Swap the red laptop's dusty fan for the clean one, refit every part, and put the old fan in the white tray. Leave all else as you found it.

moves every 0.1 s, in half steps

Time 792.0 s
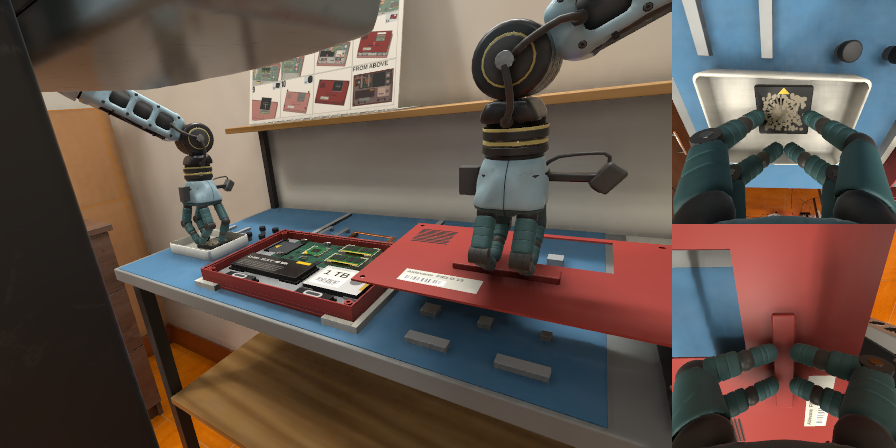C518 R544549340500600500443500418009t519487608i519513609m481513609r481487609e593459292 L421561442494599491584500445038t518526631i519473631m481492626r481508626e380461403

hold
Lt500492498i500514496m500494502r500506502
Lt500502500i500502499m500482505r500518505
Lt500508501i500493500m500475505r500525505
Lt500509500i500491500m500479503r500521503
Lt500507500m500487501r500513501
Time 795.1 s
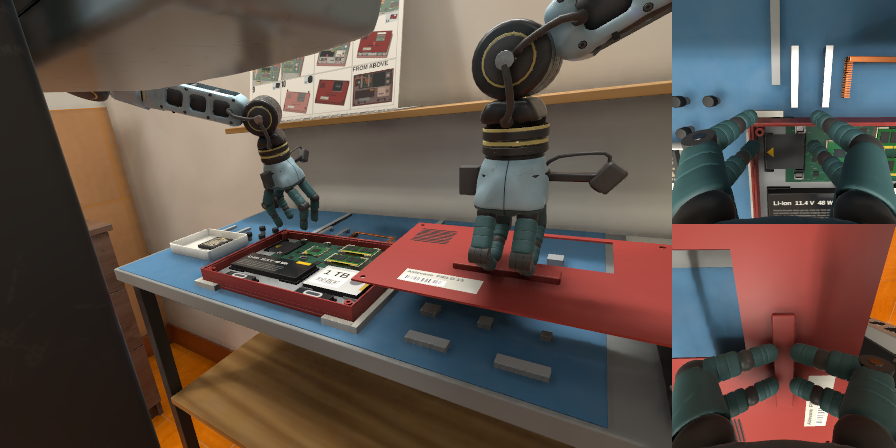C518 R544549340500600500443500418009t519487608i519513609m481513609r481487608e593459292 L477552432514597518581499442054t518535631i519465631m481465631r481535631e398471414

L660494468525502482500
L660494468525502482500
L660494468525504482500
L660494468524504483500e632540496
L655496469524504483500e631534488
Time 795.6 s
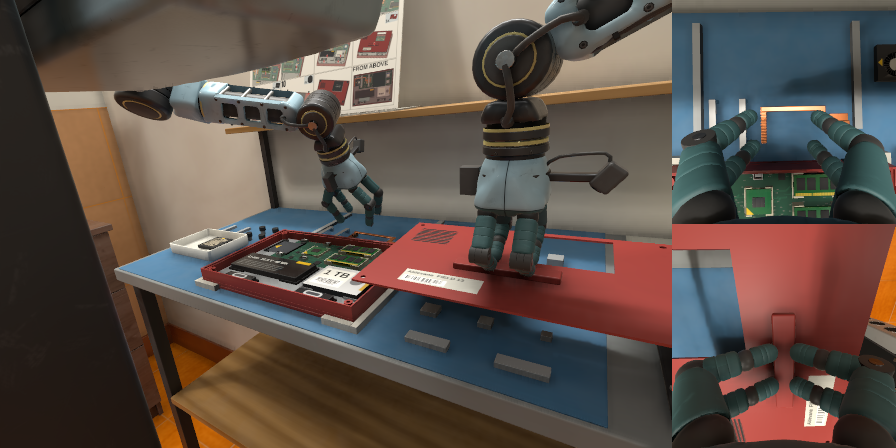C518 R544549340500600500443500418009t519487608i519513609m481513609r481487608e593459292 L507552427524592532580500440054t518535631i519465631m481465631r481535631e423482416

L648496471520502485500
L635496473514502489500
L625494476
L617496479
L612496480
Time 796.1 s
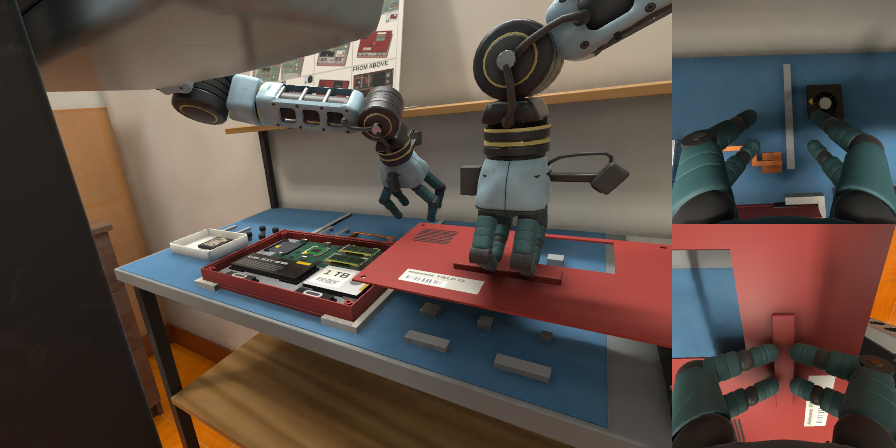C518 R544549339500600500443500418009t519487608i519513609m481513609r481487608e593459292 L536551422531586541580500439054t518535631i519465631m481465631r481535631e448486411

L602502485
L588510490
L564522501
L542530508
L521526509
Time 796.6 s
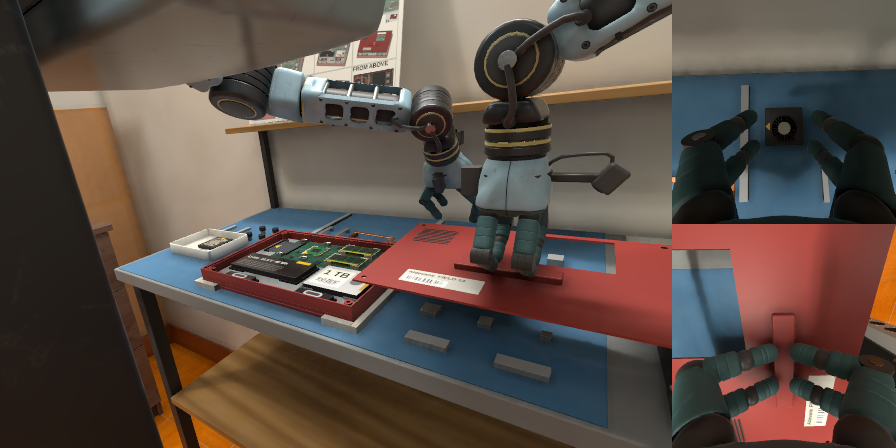C518 R545549339499600500443500418009t519487608i519513609m481513609r481487608e593459292 L556552420531586541579500439054t518535631i519465631m481465631r481535631e465486402

hold
L497506503
hold
hold
hold
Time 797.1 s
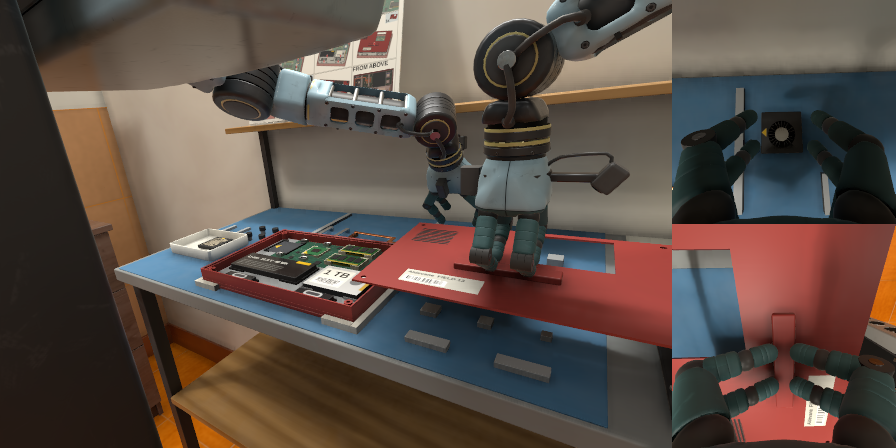C518 R545549339499600500443500418009t519487608i519513609m481513609r481487608e593459292 L558555421532585541579500439054t518535631i519465631m481465631r481535631e467486400

hold
hold
L494500501
hold
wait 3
L502512510500496500500
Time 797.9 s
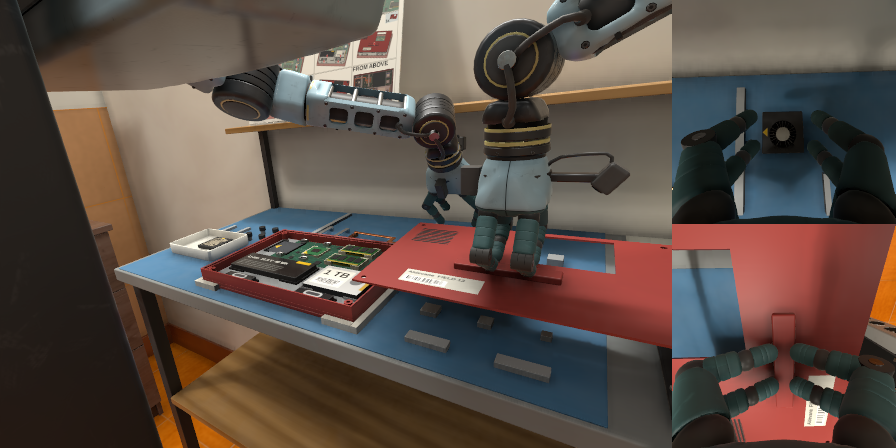C518 R545549339499600500443500418009t519487608i519513609m481513609r481487608e593459292 L558556421532585541579500439054t518535631i519465631m481465631r481535631e466486400

L507526516500494500500
L509530520
L509526515
hold
L499508504
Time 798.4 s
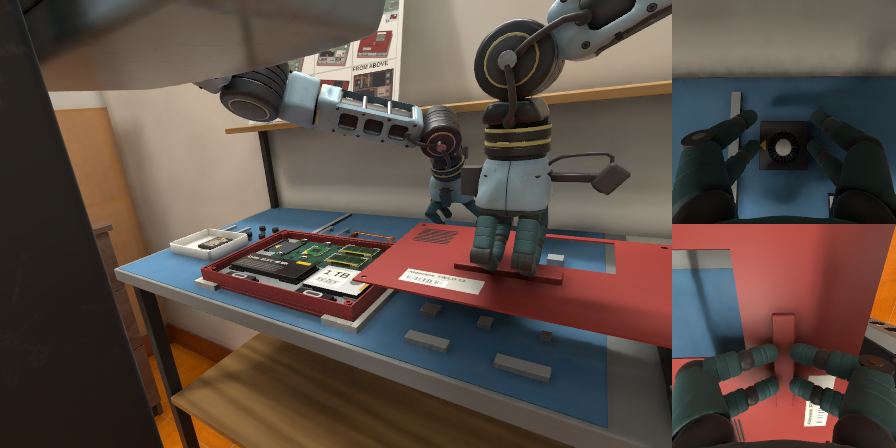C518 R545549339499600500443500418009t519487608i519513609m481513609r481487608e593459292 L560561425530586542581500441054t518535631i519465631m481465631r481535631e471487396

hold
hold
hold
Lt500494500i500506500m500506500r500494500
Lt500498500i500502500m500502500r500498500
Lt500495499i500509499m500509499r500491499
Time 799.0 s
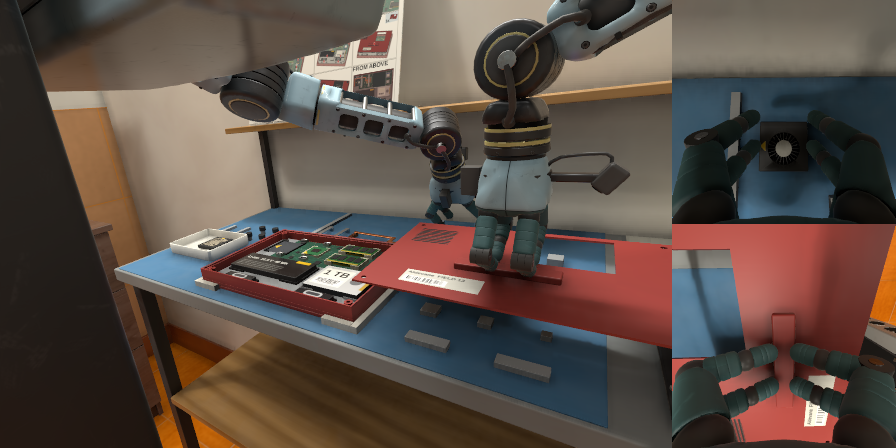C518 R544549339499600500443500418009t519487608i519513609m481513609r481487608e593459292 L560561425531585542581500441048t518532631i519468631m481466631r481534631e471487395

hold
Lt500495499i500508499m500511499r500489499
hold
Lt500495500i500506499m500511499r500489499
Lt500494499i500508498m500511498r500490498
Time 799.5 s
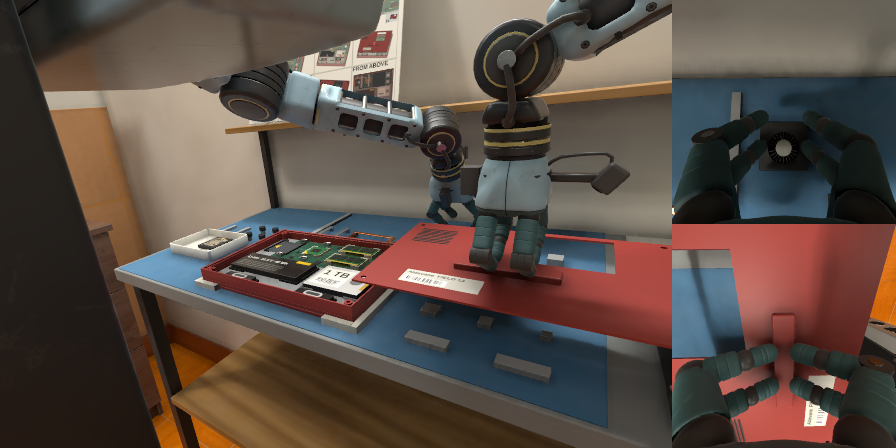C518 R544549339499600500443500418009t519487608i519513609m481513609r481487608e593459292 L560560425531585542581500441031t518525630i519478630m481473631r481527631e471487395

Lt500494499i500508498m500512497r500488497
L497502500t500495499i500507498m500513497r500487497
Li500505499m500515497r500486497
Lt500497499i500504499m500516496r500484496
Lt500497499i500504499m500517495r500483495
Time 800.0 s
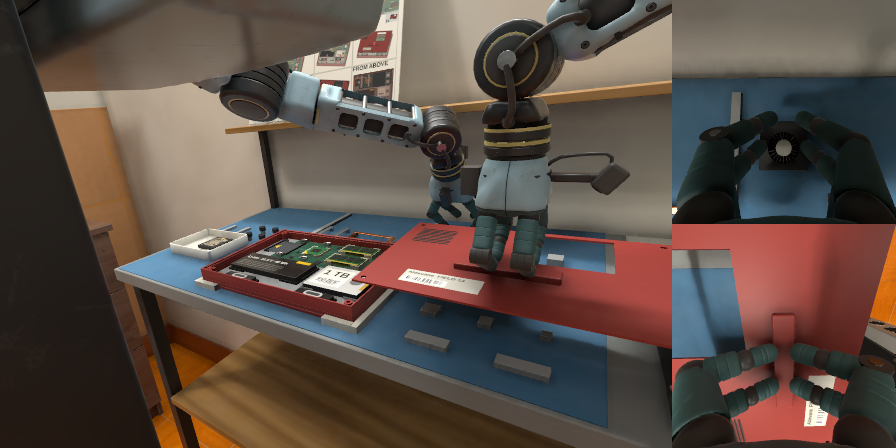C518 R544549339499600500443500418009t519487608i519513609m481513609r481487608e593459292 L560560425530586542581500441016t518518628i519486627m481473631r481527631e471487395

Lt500497499i500504499m500519495r500482495
Lt500497499i500505498m500520494r500480494
Lt500497499i500505498m500521493r500479493
Lt500498500i500503499m500521494r500479494
Lt500508503i500486505m500504500r500496500
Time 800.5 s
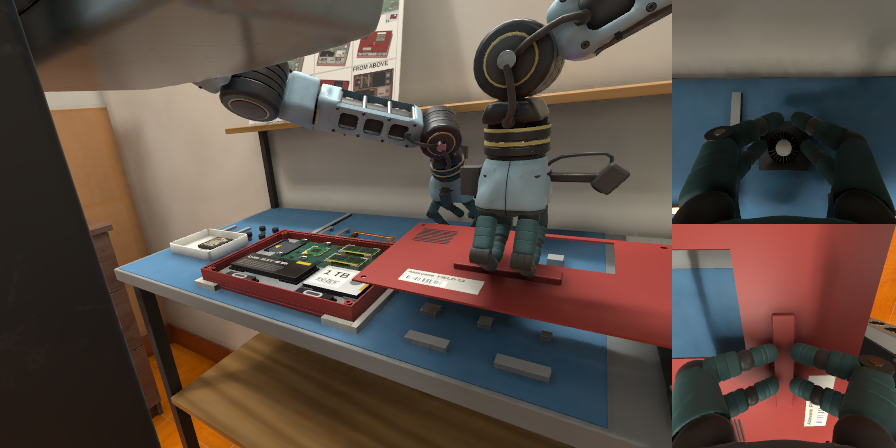C518 R544549339499600500443500418009t519487608i519513609m481513609r481487608e593459292 L560560425530586542581500441007t519515628i519492626m481473631r481527631e471487395

Lt500508504m500505501r500495501
Lt500507503m500506501
Lm500507500r500494500
Lm500508499
L497502500m500508499r500493499
Lm500509499r500492499
Lm500510499r500491499
L497500500m500511498
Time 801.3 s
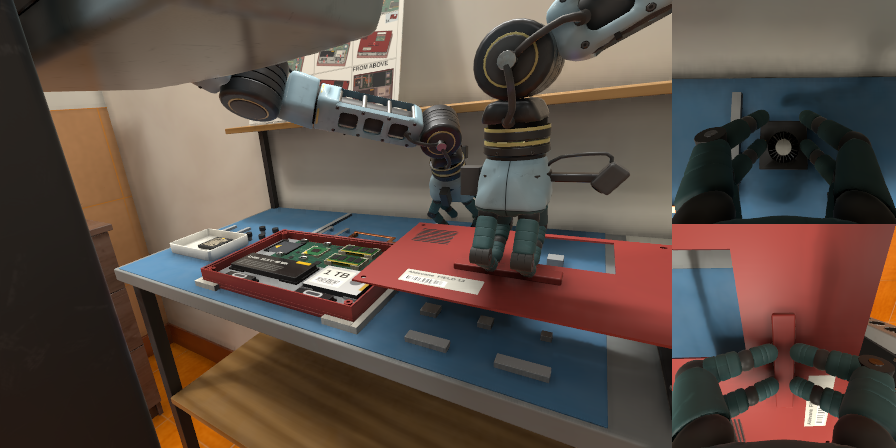C518 R544549339499600500443500418009t519487608i519513609m481513609r481487608e593459292 L560560425530586542581500441030t518523631i519477631m481473632r481526632e471487396

Lr500490498
Lm500512497
L497498500m500513497r500489497
Lm500514496r500488497
L496494499
Lm500515496r500487496
Lm500515495r500486496
L497496497m500516495r500485495
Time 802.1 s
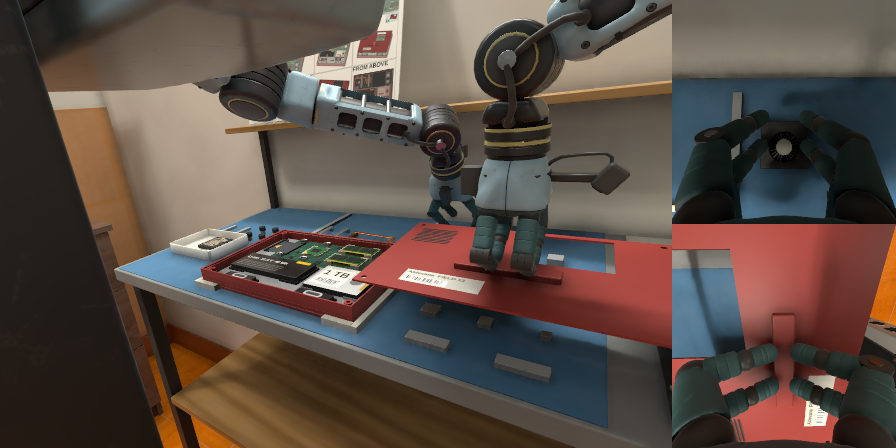C518 R545549339499600500443500418009t519487608i519513609m481513609r481487608e593459292 L559560425531585542581500441030t518523631i519477631m481474632r481527632e470487396

hold
Lm500517495r500483495
hold
L494494498m500518494r500482494
L489478491r500481494
L476462485m500519494r500480494
L453456485e448488551
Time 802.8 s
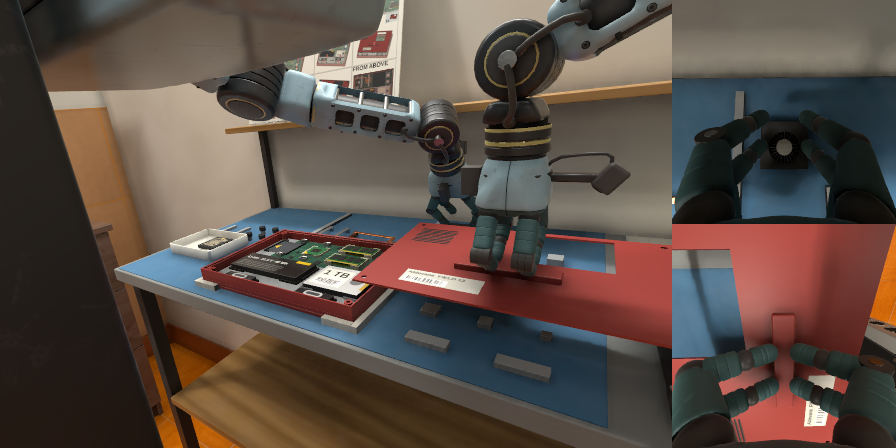C518 R545549339499600500443500418009t519487608i519513609m481513609r481487608e593459292 L558557423531585542581500441030t518523631i519477631m481474632r481527632e468486399

L424460489m500520493r500479493
L393472495r500478493
L371482500m500521493r500477493
L360488504r500477492
L353490507499498502500m500522492r500476492
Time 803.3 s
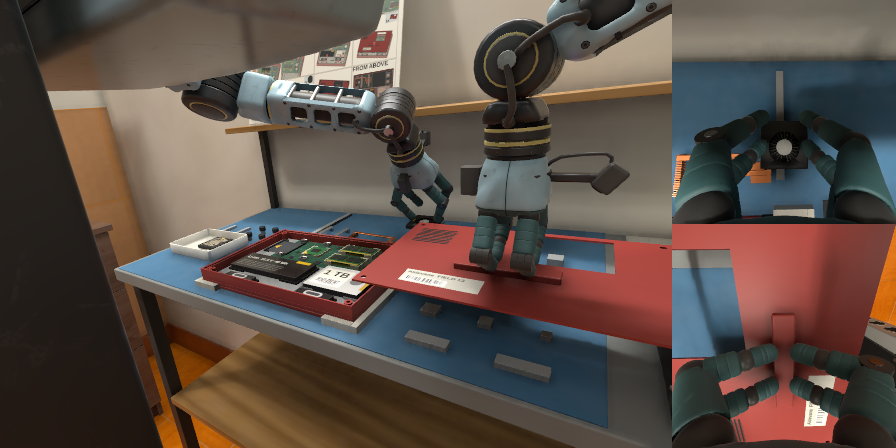C518 R544549339499600500443500418009t519487608i519513609m481513609r481487608e593459292 L538551423531585542581500441030t518523631i519477631m481474632r481527632e448485412

L351492505m500523492r500475492
L351492505497498503500
L351496505m500524491r500474491
L353496507r500473491
L356500506497498503500m500525491r500473490
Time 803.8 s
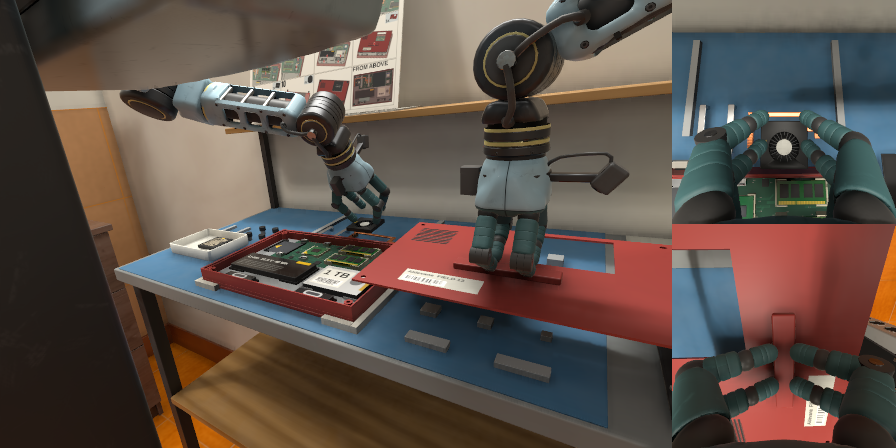C518 R544549340499600500443500418009t519487608i519513609m481513609r481487608e593459292 L509550424531585542581500442030t518523631i519477631m481474632r481527632e420481416

L360500504r500472490
L368500504m500526490r500471490
L374500503m500527490r500471489
L381500504r500470489
L389500503497500503500m500528489
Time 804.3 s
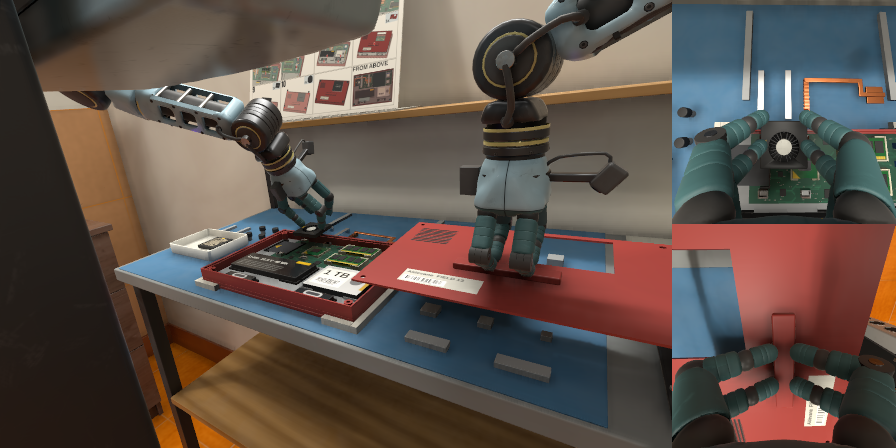C518 R544549340499600500443500418009t519487608i519513609m481513609r481487608e593459292 L482550425530586541582500442030t518523631i519477631m481473632r481527632e396473412

L411504502r500469488
L435510501499498502500m500529489r500468488
L462510500m500530488r500468487
Lr500467487
Lm500531487
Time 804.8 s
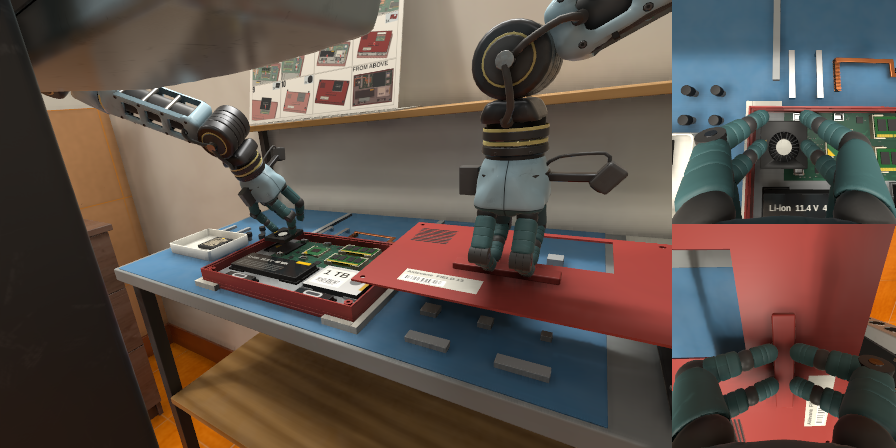C518 R544549340500600500443500418009t519487608i519513609m481513609r481487608e593459292 L470551426529587541582500443030t518523631i519477631m481473632r481527632e386468407

Lr500466486
Lm500532487r500465486
Lm500532486r500465485
Lm500533486r500464485
Lm500533485r500464484
L501498498m500534485r500463484
hold
Lm500535484r500462483
L500498497
Lm500536483r500461482
hold
Lm500537483r500460481
L500508497499500502500
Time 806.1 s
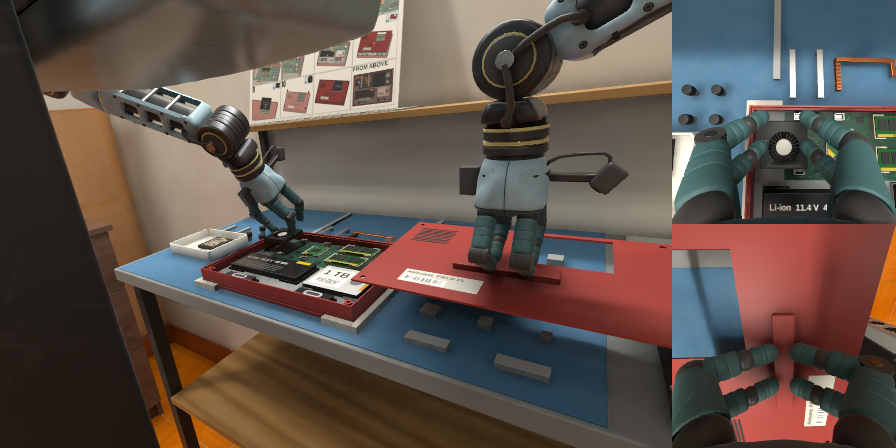C518 R544549340500600500443500418009t519487608i519513609m481513609r481487608e593459292 L470551426528587541582500443030t518523631i519477631m481473632r481527632e386468407

L500522497495500503500m500538482r500459481
L498530496493500505500
L498530496
L500522497m500539482
L500512497m500539481
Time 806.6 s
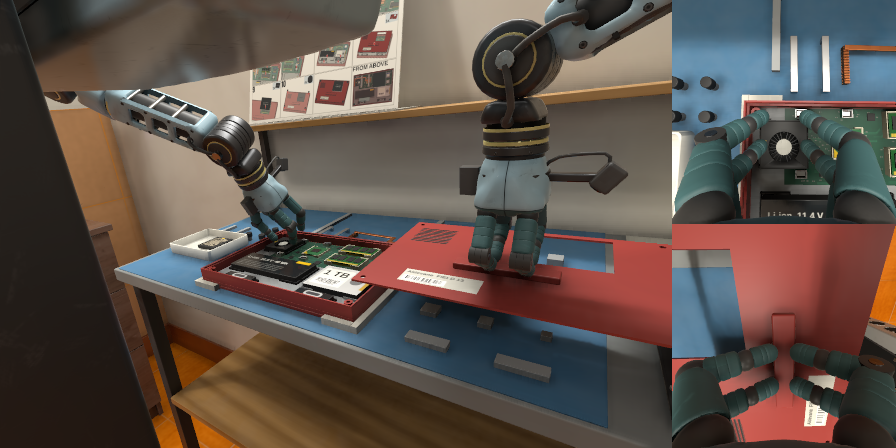C518 R544549340500600500443500418009t519487608i519513609m481513609r481487608e593459292 L469557426526589538582500443030t518523631i519477631m481473632r481527632e388470408

Lm500540481
hold
hold
Rt500515487i500478478r500522475 Lt500512500i500487501m500530487r500470487
Li500487500m500528487r500472487
Lt500510500m500527488r500473488
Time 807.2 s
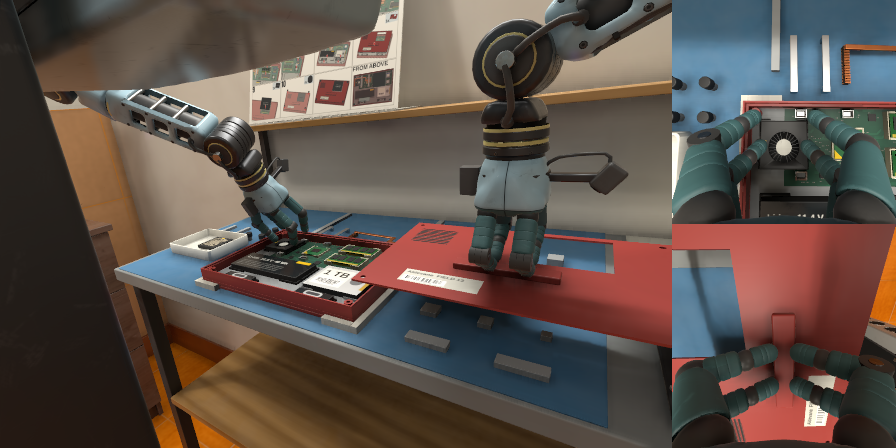C518 R544549340500600500443500418009t519487608i519513609m481513609r481487608e593459292 L470557426526589538582500443050t518533631i519467631m481473631r481527631e389470408

Lm500525489r500475489
Lm500524490r500476490
Lm500522491r500478491
Lm500521491r500479491
Lm500519492r500481492
Lm500518493r500482493
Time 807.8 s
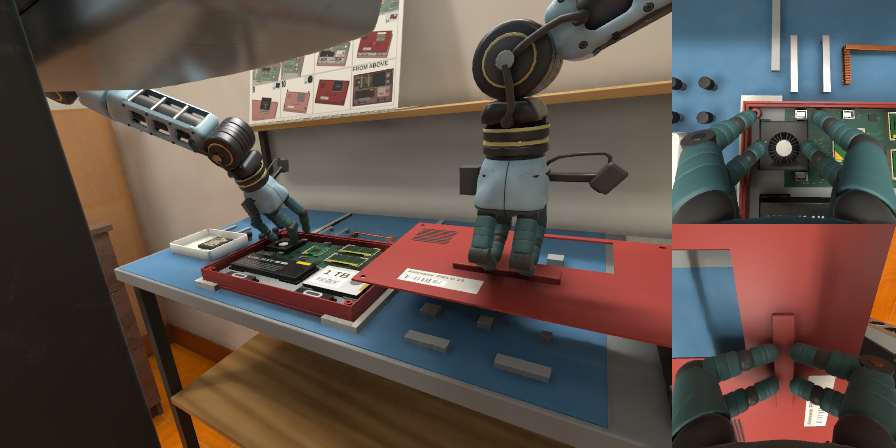C518 R544549340500600500443500418009t519487608i519513609m481513609r481487608e593459292 L470557426526588538582500443055t518535631i519464631m481473630r481527630e389470408

Lm500516495r500483494
Lm500515496r500485495
Lm500513496r500486496
Lm500512497r500488497
Lm500510498r500489497
Lm500509498r500491498
Lm500507499r500492498
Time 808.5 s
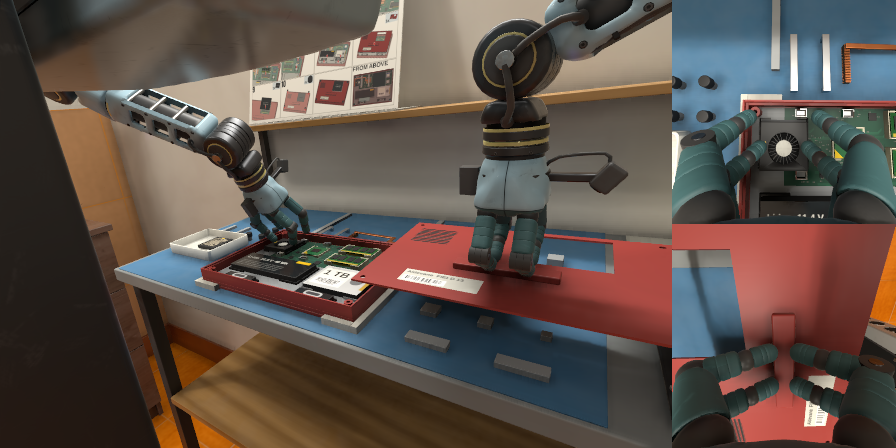C518 R544549340500600500443500418009t519487608i519513609m481513609r481487608e593459292 L469557425526589538582500443055t518535631i519464631m481473630r481527630e389470408

Lm500506499r500494499
L500498500m500504500r500496500
Lm500502500r500497500
Lm500501500r500499500
Lm500499500r500501500
Lm500498501r500502501
L498496499m500495501r500505501
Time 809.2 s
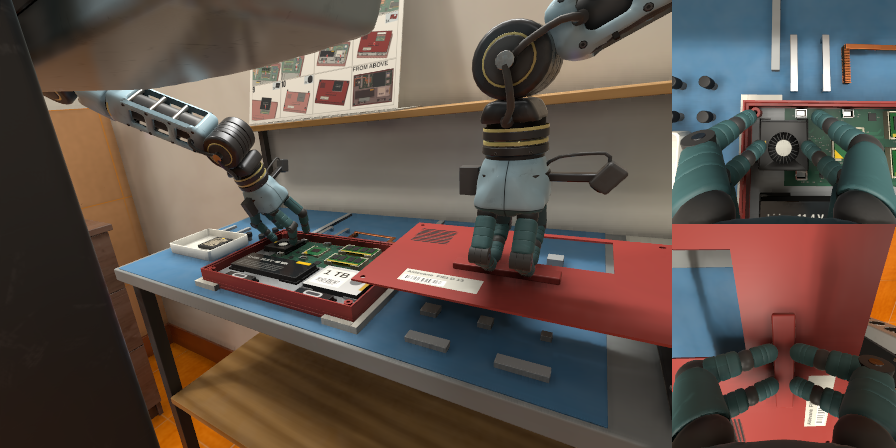C518 R544549340500600500443500418009t519487608i519513609m481513609r481487608e593459292 L469557426526589538582500443055t518535631i519464631m481472630r481528630e389470408

L498494499m500493501r500507501
L500488497r500507500
L500480497m500496500
L500472497
L498466499r500501500
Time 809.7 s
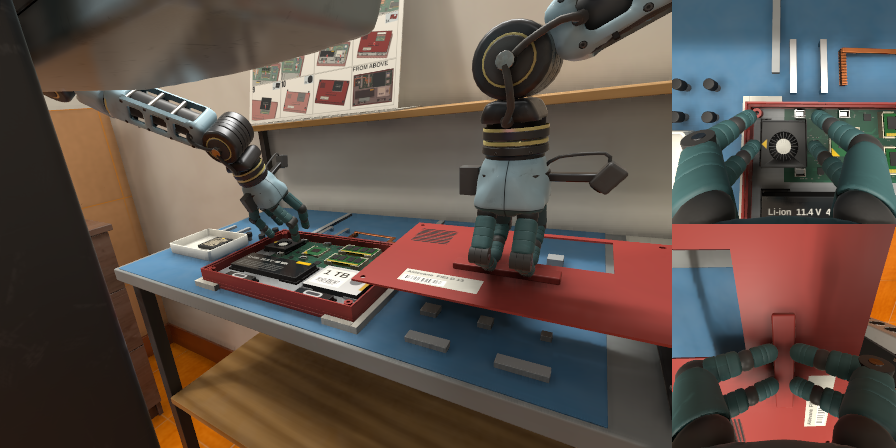C518 R544549340500600500443500418009t519487608i519513609m481513609r481487608e593459292 L469555425526589538582500443055t518535631i519464631m481466631r481535631e388469408

L505466497499500502500m500499500
L518466494497500503500
L547470489491500508500e543504530
L581476483484500513500
L613482476476500519500
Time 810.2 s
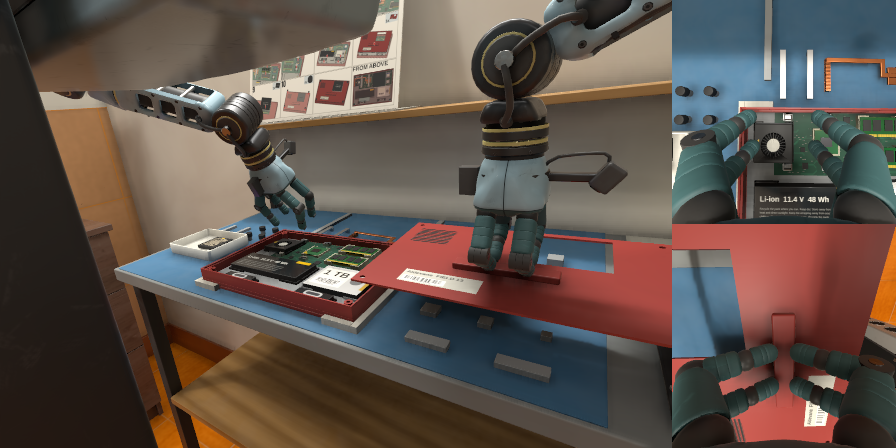C518 R544549340500600500443500418009t519487608i519513609m481513609r481487608e593459292 L475548424523591535582501443055t518535631i519464631m481465631r481536631e392469411

L635486468471500523500
L646490464470500524500
L650494462470500524500
L647498462470500524500
L643504464471500523500
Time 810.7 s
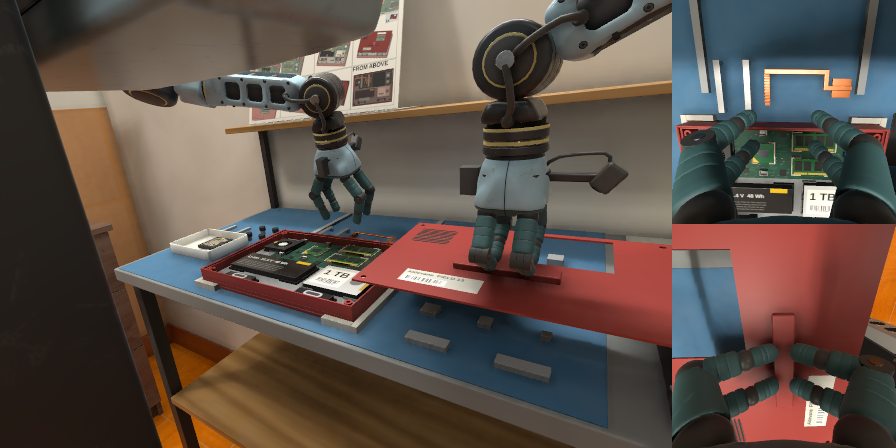C518 R544549340500600500443500418009t519487608i519513609m481513609r481487608e593459292 L504547418506599515582503443055t518536631i519464631m481465631r481536631e426476419

L622516468475500518500
L590534475483500512500
L552546483489500507500
L523552491
L505544497
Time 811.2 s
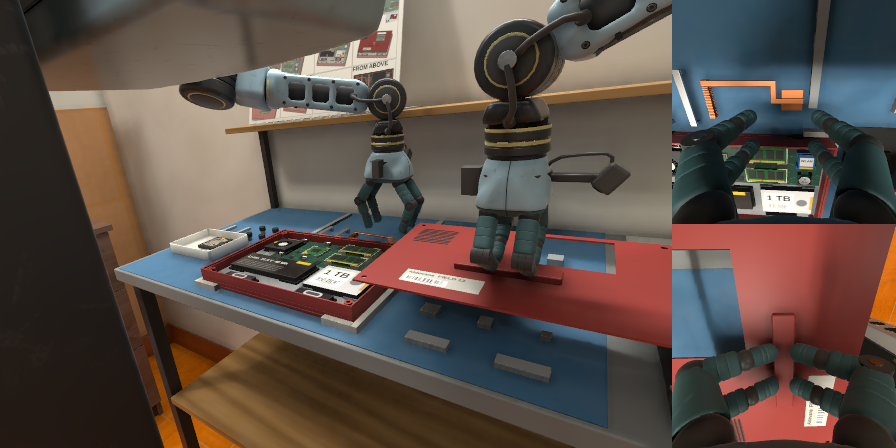C518 R545549339499600500443500418009t519487608i519513609m481513609r481487608e593459292 L522554413496600502582504442055t518536631i519464631m481465631r481536631e449481414

hold
hold
hold
hold
hold
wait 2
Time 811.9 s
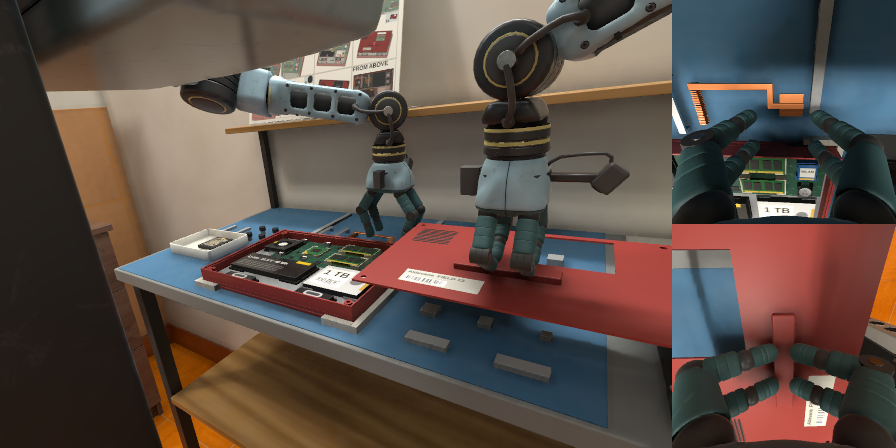C518 R544549339499600500443500418009t519487608i519513609m481513609r481487608e593459292 L522558413497600502582504442055t518536631i519464631m481465631r481536631e449482413

L497500500
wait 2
L498514499t500495500i500505500m500505500r500495500
L500528500
L501534498500498500500t500495500i500505500m500505500r500495500
L501530498t500496499i500505499m500505499r500495499
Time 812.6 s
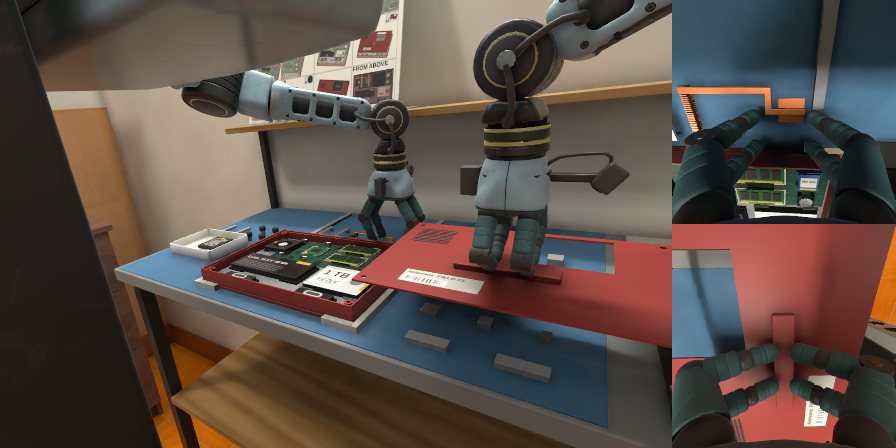C518 R544549339499600500443500418009t519487608i519513609m481513609r481487608e593459292 L522562413496600502582504443045t518530631i519469631m481469631r481531631e450483412

L498518499t500487497i500519496m500519496r500481496
L496510499t500496499i500506499m500506499r500494499
Lt500502501i500497501m500497501r500503501
hold
Lt500507502i500491502
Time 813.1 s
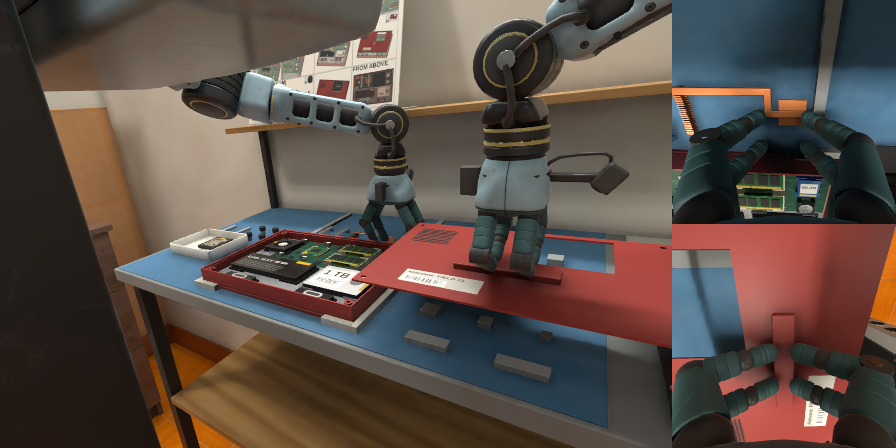C518 R544549339500600500443500418009t519487608i519513609m481513609r481487608e593459292 L522563413497600502582504443036t518525630i519473631m481473631r481527631e451484411

Lt500507502i500496501
Lt500498501i500510500m500505500r500490500
Lt500497501m500510500
Lt500496500i500505500m500505500r500495500
Lt500495500i500499500m500505500r500496500
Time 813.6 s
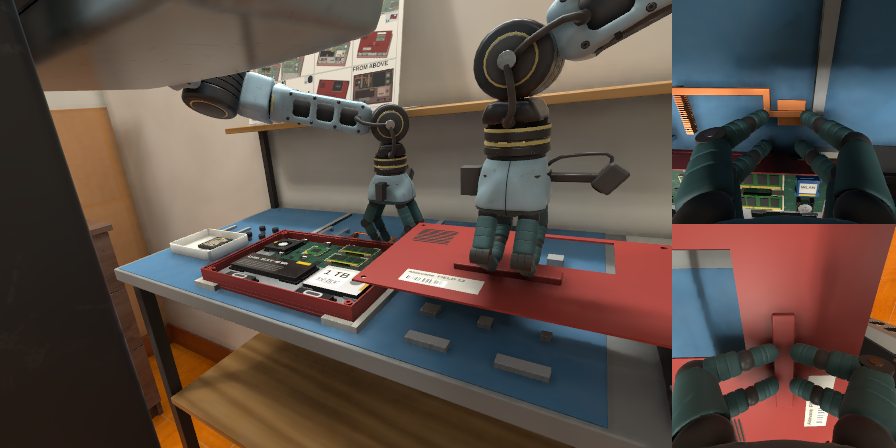C518 R544549339499600500443500418009t519487608i519513609m481513609r481487608e593459292 L522563413497600502582504443031t518524631i519477631m481478631r481520631e451484411

Lt500495500m500504500
Lt500495500
Lt500495498i500511497m500509497r500492497
Lt500489496i500521493m500517493r500483493
Lt500484493i500528489m500523489r500477489
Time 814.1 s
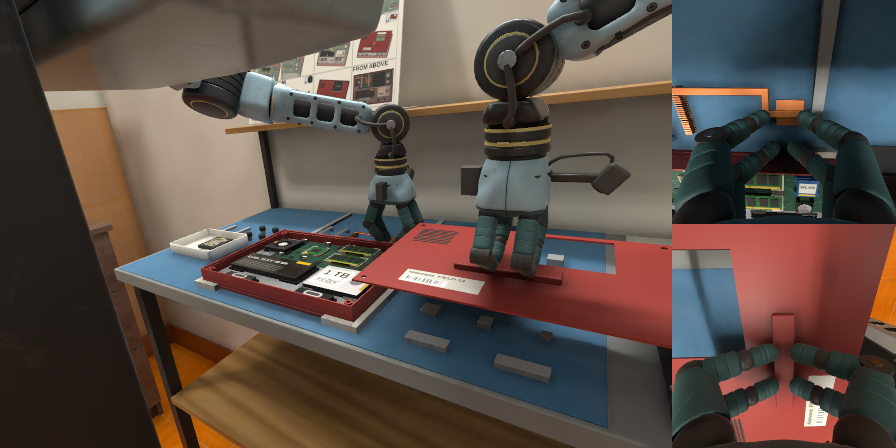C518 R545549339499600500443500418009t519487608i519513609m481513609r481487608e593459292 L522563413497600502582504443027t518521631i519478630m481488629r481512628e451484411

L496504502500500500500m500517492r500483492
Lm500510495
Lt500483494r500490495
hold
hold
L497500500
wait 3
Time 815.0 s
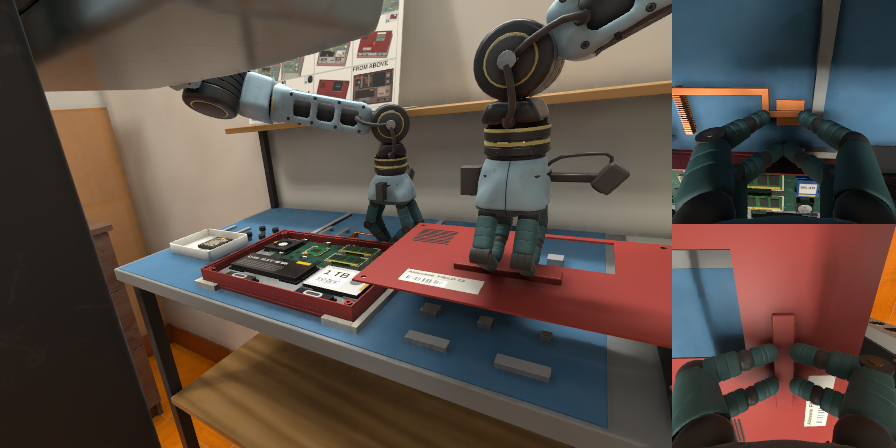C518 R544549339499600500443500418009t519487608i519513609m481513609r481487608e593459292 L522563413497600502582504443027t518521630i519478631m481494626r481506626e451484411

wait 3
Lm500509495r500491495
Lt500484494i500525490m500508495r500492495
Lt500490496i500517494m500500499r500500499
L496502502t500501500i500503499m500485504r500515504
Lt500507500i500493500m500476505r500524505
Lt500508501i500492501
L497502500t500509501i500490501
Lt500507501i500492501
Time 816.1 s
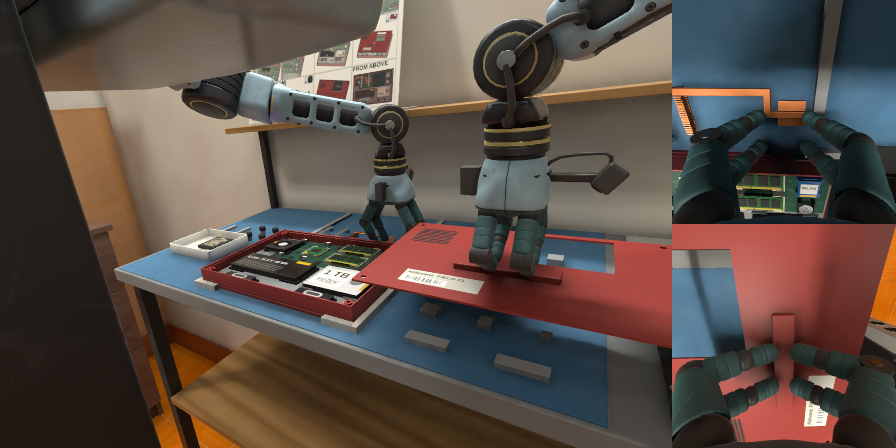C518 R544549339500600500443500418009t519487608i519513609m481513609r481487608e593459292 L522563413497600502582504443038t518526630i519472631m481472631r481528631e451484411

Li500498500
Lt500507501
L500502497i500502500m500501500r500500501
Lt501507501m500501500
Li500501500r500499500
L500500497t501508502
hold
L501496498
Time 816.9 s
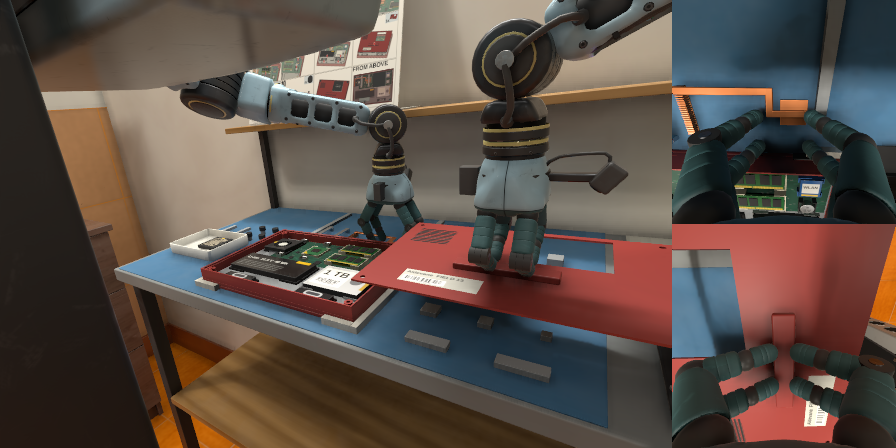C518 R544549340500600500443500418009t519487608i519513609m481513609r481487608e593459292 L521563413497600502582503443041t519528631i519471631m481471631r481529631e450484411

L503488497t500508501
L503476497
L498450496
L483428496t500501500
L440426500504500495500t500495499
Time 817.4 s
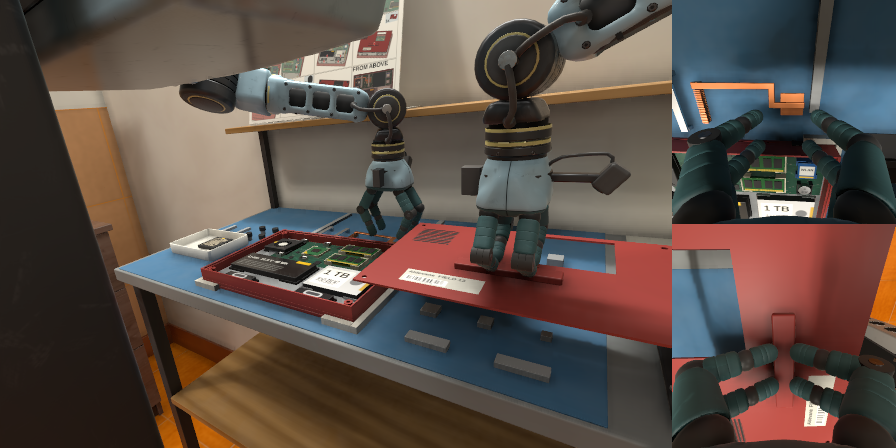C518 R545549339499600500443500418009t519487608i519513609m481513609r481487608e593459292 L521555413497600503582504443047t519534632i519471631m481471631r481529631e449482413

L395438502509500492500
L358460503512500489500t500496499
L341476502512500489500
L334490501512500489500
L334500499512502489500
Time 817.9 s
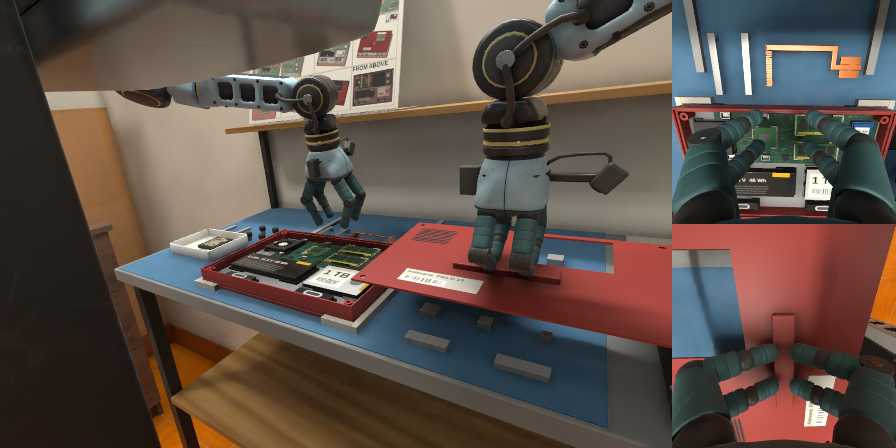C518 R544549340499600500443500418009t519487608i519513609m481513609r481487608e593459292 L493548414506599511582501443042t519529631i519471631m481471631r481529631e419476419

L342508498512500489500
L360514497510500490500
L402524497508500494500
L443530497
L476524498
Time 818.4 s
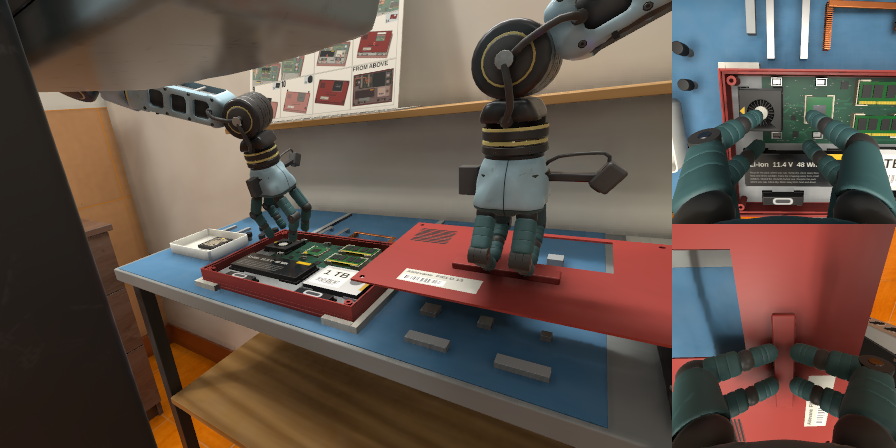C518 R544549339500600500443500418009t519487608i519513609m481513609r481487608e593459292 L471552414512598517582500443042t519529631i519471631m481471631r481529631e394470412

L490514500
L496504499
hold
hold
hold
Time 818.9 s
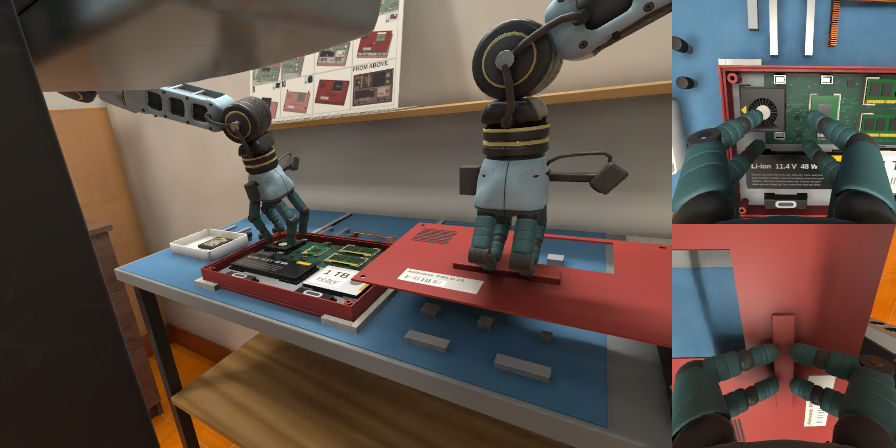C518 R544549340500600500443500418009t519487608i519513609m481513609r481487608e593459292 L470554415512598517582500443042t519529631i519471631m481471631r481529631e393470411

hold
hold
L501500498
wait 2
L500500497
L498508496
L498516496
L497522497
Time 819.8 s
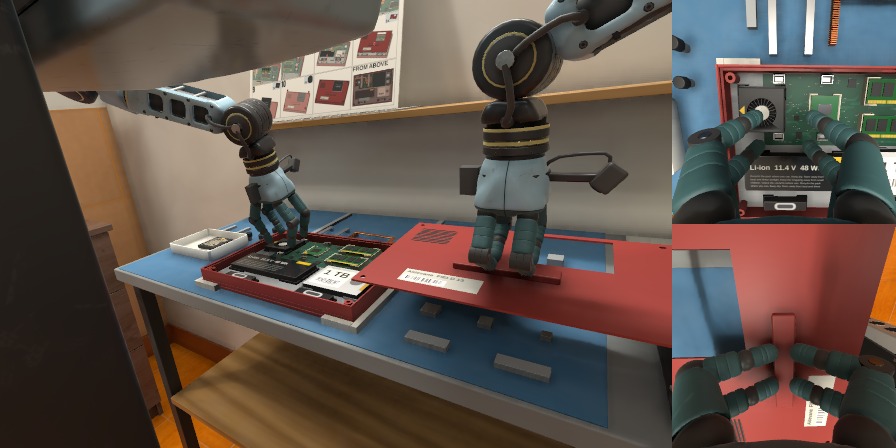C518 R544549340500600500443500418009t519487608i519513609m481513609r481487608e593459292 L470554414512598517582500443042t519529631i519471631m481471631r481529631e394471411

L497522497
L498518499
L500512500
L502506501
L503502503
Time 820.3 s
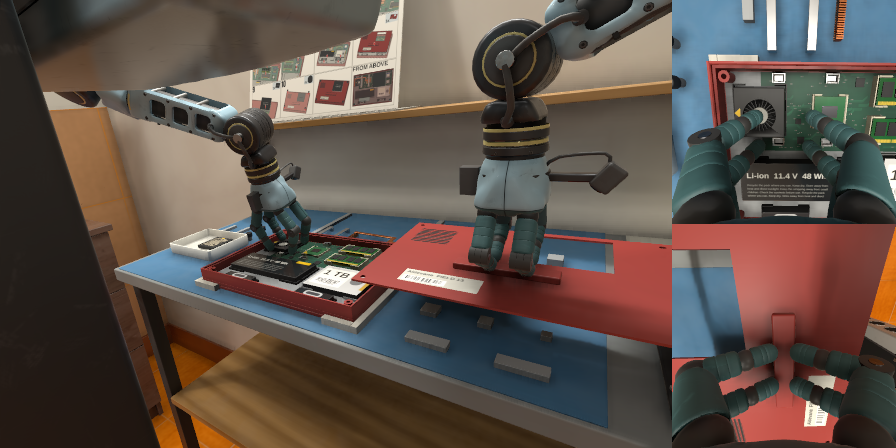C518 R544549340500600500443500418009t519487608i519513609m481513609r481487608e593459292 L470558415512598517582500443042t519529631i519471631m481471631r481529631e395472411

L502500504
L502500504
hold
L502500501
hold
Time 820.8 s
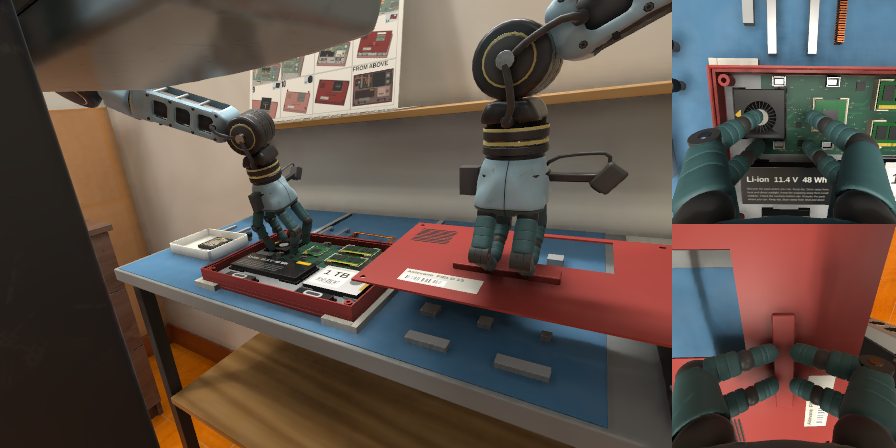C518 R544549340500600500443500418009t519487608i519513609m481513609r481487608e593459292 L471559415512598517582500443042t519529631i519471631m481471631r481529631e395472412

hold
L501496498
L500492497
L498484496
L497476495
L495472493
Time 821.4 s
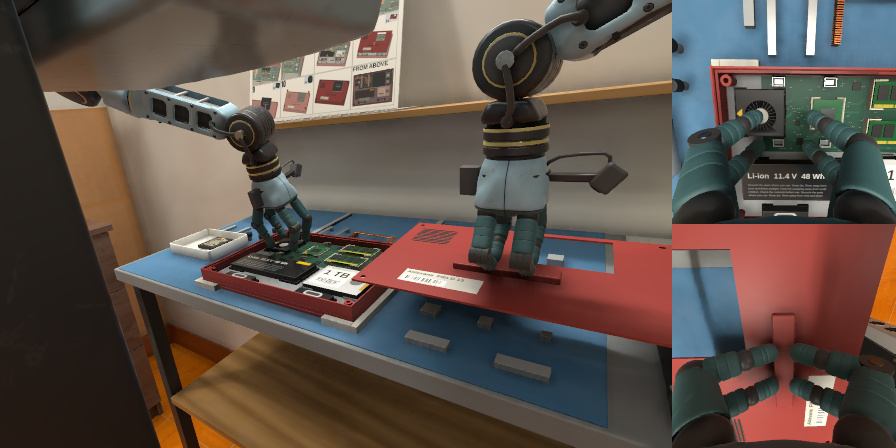C518 R544549340500600500443500418009t519487608i519513609m481513609r481487608e593459292 L471557415512598517582500443042t519529631i519471631m481471631r481529631e395472412

L495472493
hold
hold
hold
hold
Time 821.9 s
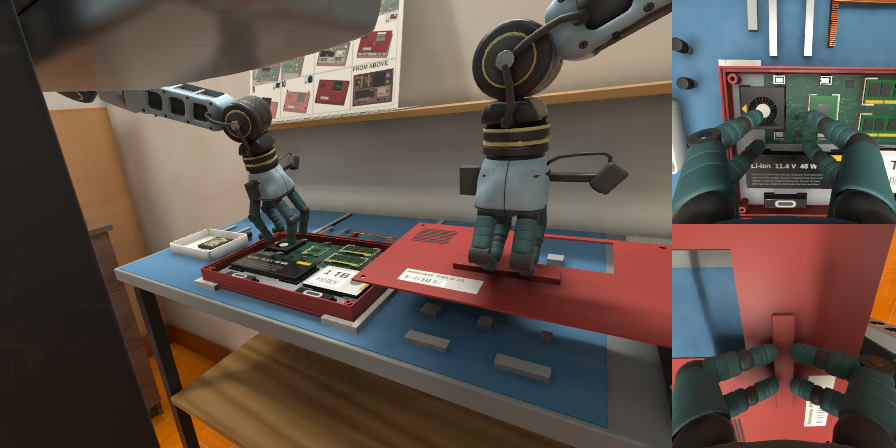C518 R544549340500600500443500418009t519487608i519513609m481513609r481487608e593459292 L470553415512598517582500443042t519529631i519471631m481471631r481529631e393470411

L517492498497500500500
L538486498496500502500
L577484498493500505500
L611484497492500509500
L637486496490500512500e647534538
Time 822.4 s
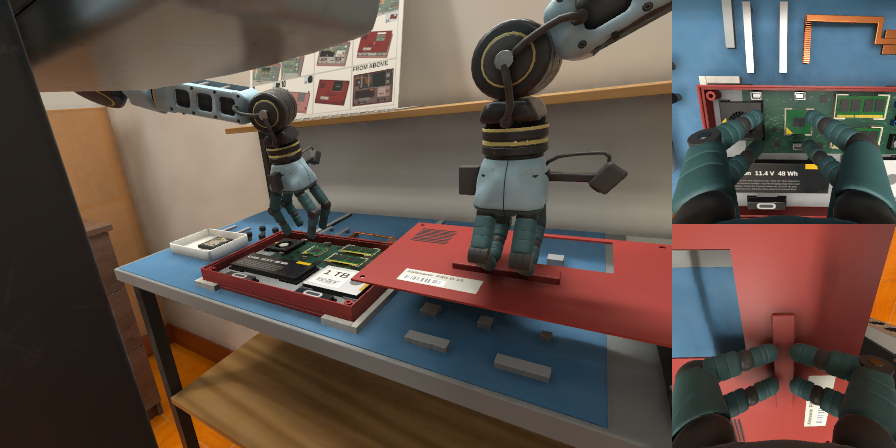C518 R544549340500600500443500418009t519487608i519513609m481513609r481487608e593459292 L480551415509599514582500443042t519529631i519471631m481471631r481529631e403474415

L654490494487500513500e666532527
L661496492487500513500e676526512
L660502491487500513500
L646508492488500511500
L624516493491500508500
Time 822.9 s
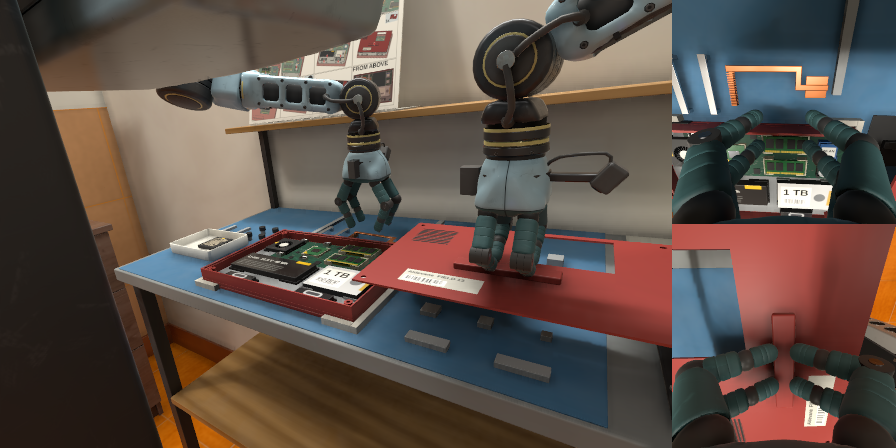C518 R544549340500600500443500418009t519487608i519513609m481513609r481487608e593459292 L514552414498600504582504443042t519529631i519471631m481471631r481529631e438479417

L582528494
L542536496
L511530499
L500518500
hold
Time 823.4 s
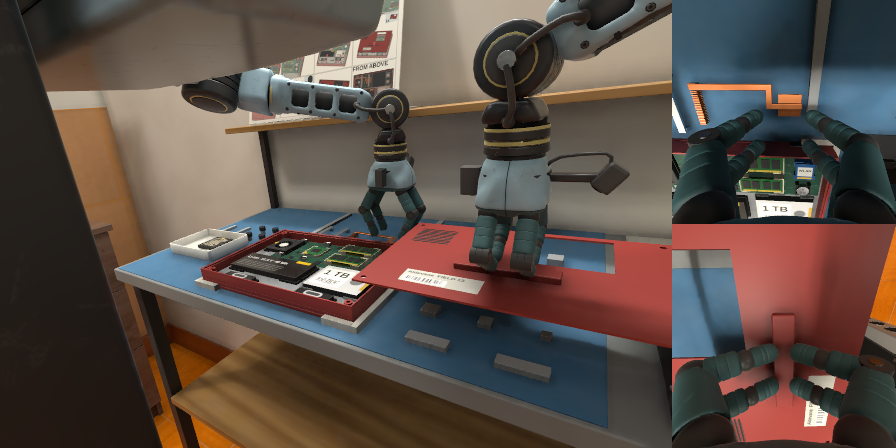C518 R544549339500600500443500418009t519487608i519513609m481513609r481487608e593459292 L522557413497600502582504443042t519529631i519471631m481471631r481529631e450482413

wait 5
L496500499
hold
L496500499
hold
hold
L498514499
